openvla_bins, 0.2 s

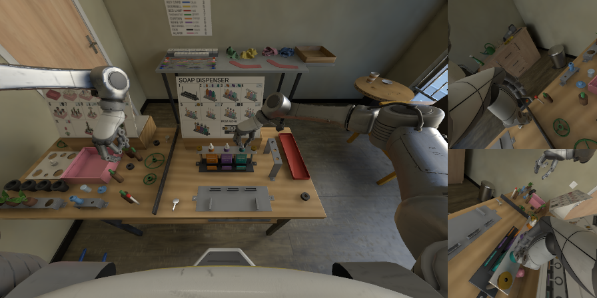R 89 -19 704, -5 66 75, -99 4 -11, 3, tips 17 39 134, 26 56 136, 7 59 135, -11 47 60. L -371 6 534, 1 64 77, 21 -75 62, 42, tips 14 -21 134, 25 -80 136, 7 -79 135, -11 -44 71. Base. Head 0 50. Camera 688, 0 -64 -77

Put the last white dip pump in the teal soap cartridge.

128 128 128 128 128 128 0 129 120 131 129 132 129 128 131 130 128 128 128 126 131 134 128 136 137 120 128 132 129 128 124 128 128 124 128 128 128 128 128 128 128 128 128
